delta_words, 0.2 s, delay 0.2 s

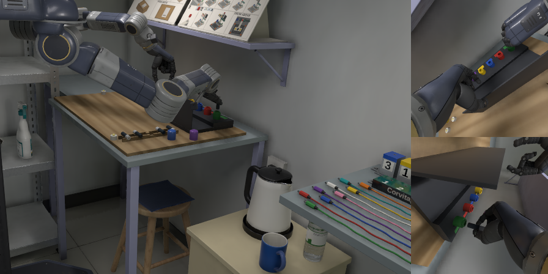R 79 417 1572, 62 58 53, -65 -1 76, 3, tips 16 34 124, 16 58 125, 7 45 63, -10 42 56, -22 42 51. L -137 361 1637, 0 100 0, -86 0 -51, 27, tips 15 -18 124, 15 -76 126, 7 -43 74, -10 -40 66, -21 -39 59. Base. Camera 1368, 3 34 94, 100 -8 0

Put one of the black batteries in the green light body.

R left 2 down 4 near 1 close 3t501508498i501493498m500500500r500499500l501500500 L right 0 close 1t500500500i500500500m500500500r500500500l500500500 B500500500
